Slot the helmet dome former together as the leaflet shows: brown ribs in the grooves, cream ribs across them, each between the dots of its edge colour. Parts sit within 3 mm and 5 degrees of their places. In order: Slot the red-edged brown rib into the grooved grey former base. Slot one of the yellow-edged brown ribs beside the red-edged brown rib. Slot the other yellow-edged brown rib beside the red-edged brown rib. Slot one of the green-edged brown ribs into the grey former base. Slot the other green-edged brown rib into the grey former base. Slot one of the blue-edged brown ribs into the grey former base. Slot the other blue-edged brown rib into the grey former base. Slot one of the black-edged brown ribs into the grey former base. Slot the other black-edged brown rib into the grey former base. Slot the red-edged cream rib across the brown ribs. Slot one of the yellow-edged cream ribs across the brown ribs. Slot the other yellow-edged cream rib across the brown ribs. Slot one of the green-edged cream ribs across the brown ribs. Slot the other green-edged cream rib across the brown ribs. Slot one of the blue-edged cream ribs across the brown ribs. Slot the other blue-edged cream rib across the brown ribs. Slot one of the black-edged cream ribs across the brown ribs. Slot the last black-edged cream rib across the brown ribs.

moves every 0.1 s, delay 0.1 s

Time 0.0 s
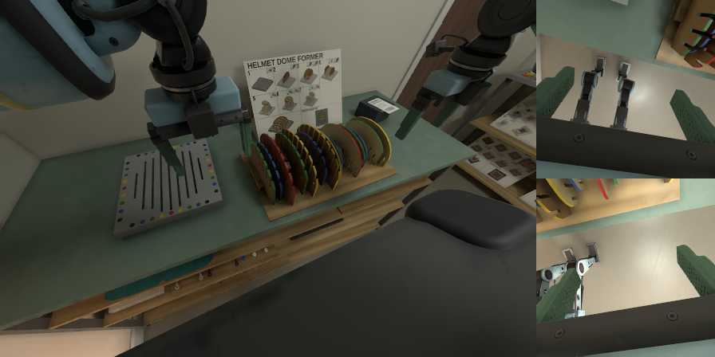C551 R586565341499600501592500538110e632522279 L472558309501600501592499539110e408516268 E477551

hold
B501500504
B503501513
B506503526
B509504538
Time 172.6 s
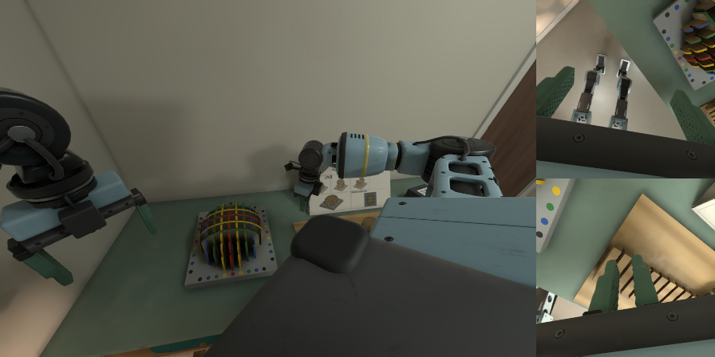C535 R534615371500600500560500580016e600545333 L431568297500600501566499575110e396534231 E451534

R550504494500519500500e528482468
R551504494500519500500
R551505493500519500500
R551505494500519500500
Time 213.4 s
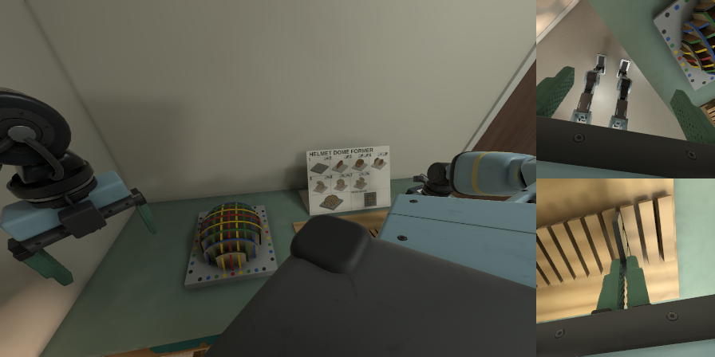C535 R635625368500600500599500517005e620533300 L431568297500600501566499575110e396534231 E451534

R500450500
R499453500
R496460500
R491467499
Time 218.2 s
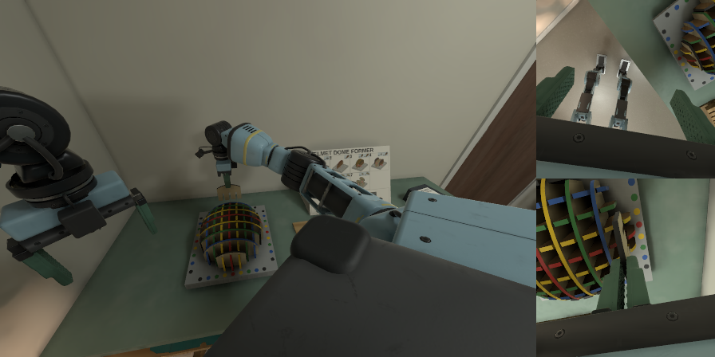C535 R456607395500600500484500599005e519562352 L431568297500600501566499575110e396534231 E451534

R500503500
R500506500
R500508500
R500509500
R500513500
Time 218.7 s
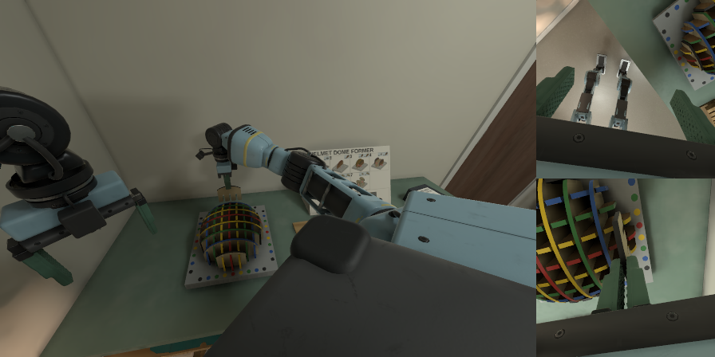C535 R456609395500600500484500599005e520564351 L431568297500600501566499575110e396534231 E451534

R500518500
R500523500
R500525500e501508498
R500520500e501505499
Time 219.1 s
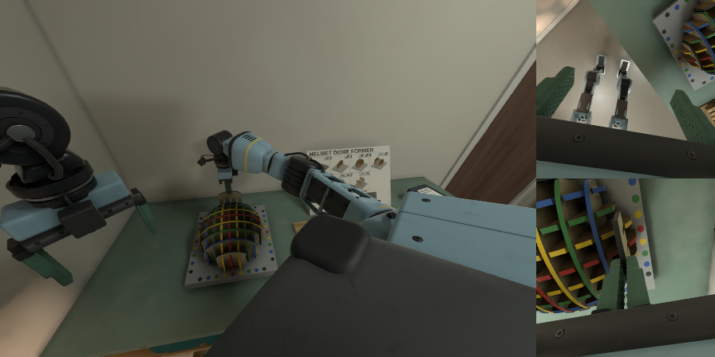C535 R456618395500600500484500599005e519567351 L431568297500600501566499575110e396534231 E451534

R500514500e500504499
R500508500e500503498
R500505500
R500503500
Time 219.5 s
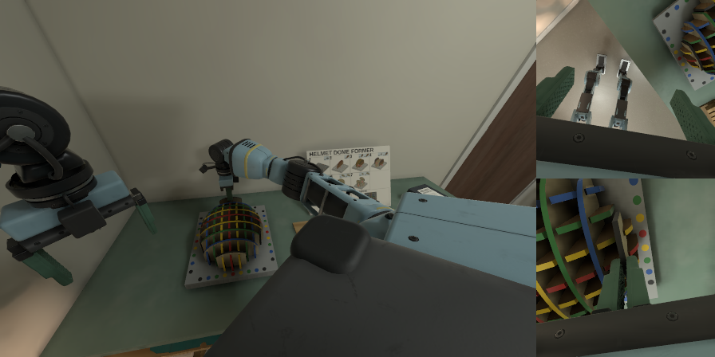C535 R456623395500600500484500599005e519569350 L431568297500600501566499575110e396534231 E451534

R500503500
R500501500
hold
hold
R500500500500501500510
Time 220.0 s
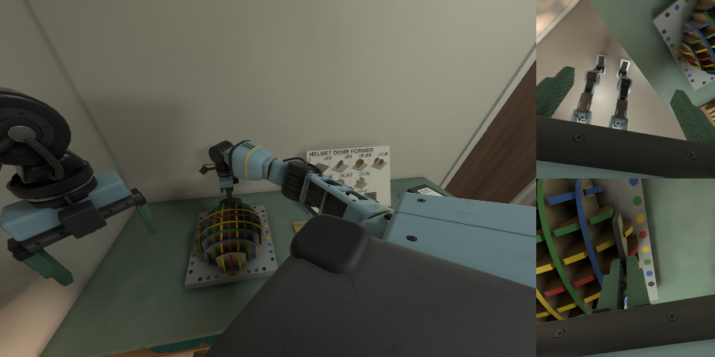C535 R456624395500600500484500599005e519569350 L431568297500600501566499575110e396534231 E451534

R500500500500501500508
R500500500500500500500
hold
R500498500500500500503
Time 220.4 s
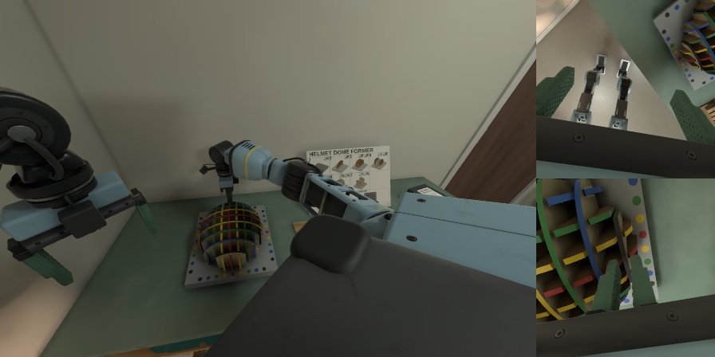C535 R456624395500600500485500599013e519569350 L431568297500600501566499575110e396534231 E451534

R500493500
R500485500
R500476500
R500467500
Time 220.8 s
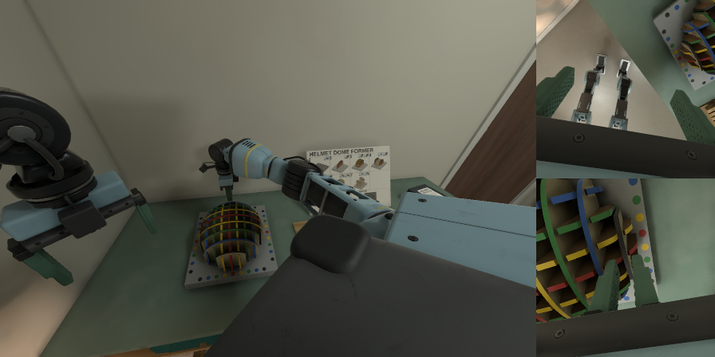C535 R456618395500600500485500599016e520567351 L431568297500600501566499575110e396534231 E451534

R500460500
R501458499500500500540
R504460496500500500540
R510465492500500500540
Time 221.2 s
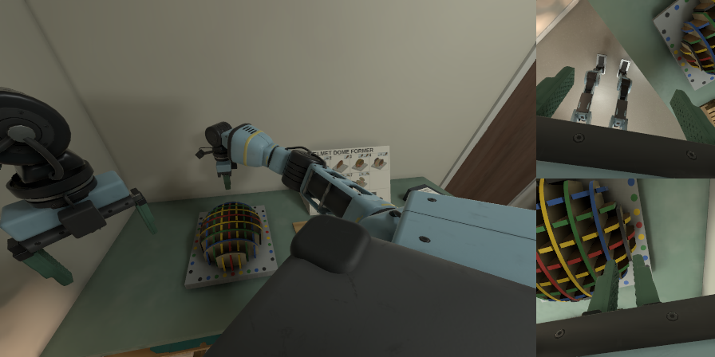C535 R457601395500600500485500599039e521560352 L431568297500600501566499575110e396534231 E451534

R516468487500500500540
R522472482499500500540e529492507
R527475478499500500540e537487507
R530479476499500499528e542483505
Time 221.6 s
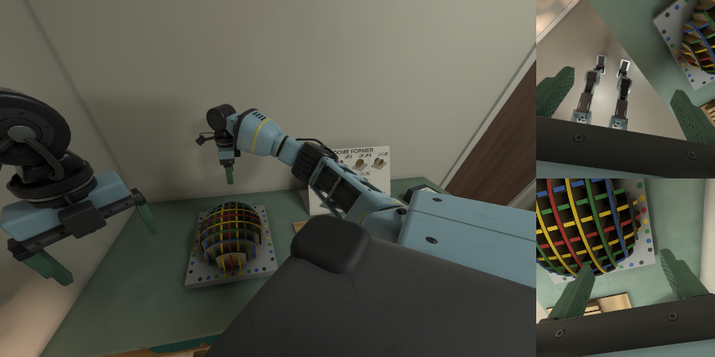C535 R464590389499600501485499599089e533556355 L431568297500600501566499575110e396534231 E451534

R529482475e539482503
R525485478e532486501
R520488483499500500500e524492500
R514492488e517495499
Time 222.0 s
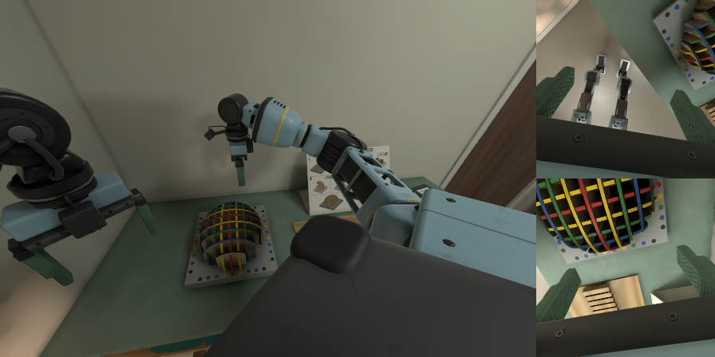C535 R475582379500600501485499599110e547550356 L431568297500600501566499575110e396534231 E451534

R509495492e511495499
R505496496
R502499498
hold
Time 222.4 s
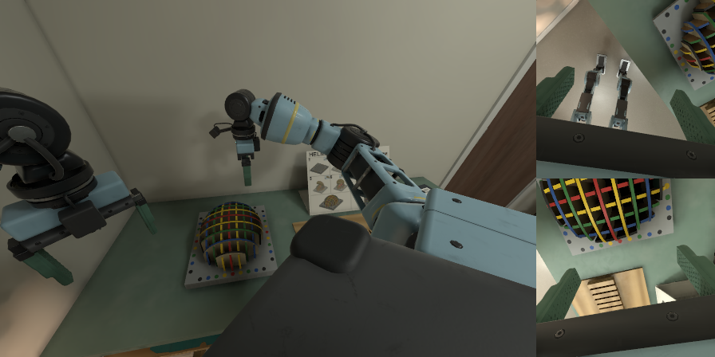C535 R479580376500600500485500599110e550549356 L431568298500600501566499575110e396534231 E451534

hold
hold
hold
hold
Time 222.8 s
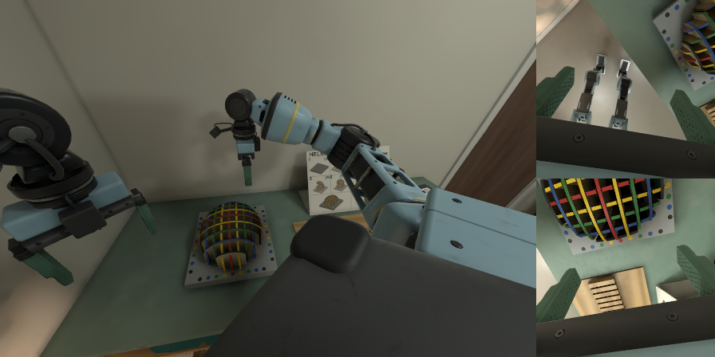C535 R479580376500600500485500599110e550549356 L431568298500600501566499575110e396534231 E451534

hold
hold
hold
hold
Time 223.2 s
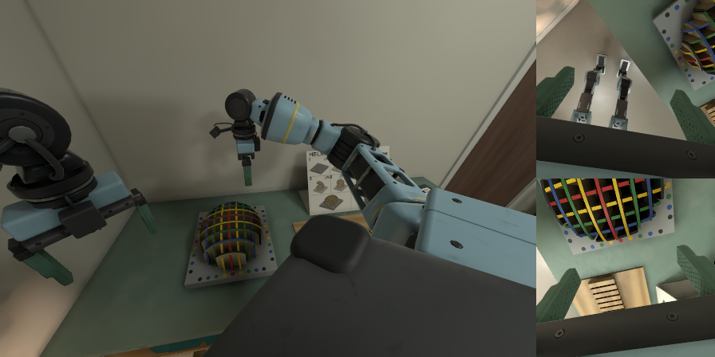C535 R479580376500600500485500599110e550549356 L431568298500600501566499575110e396534231 E451534

done
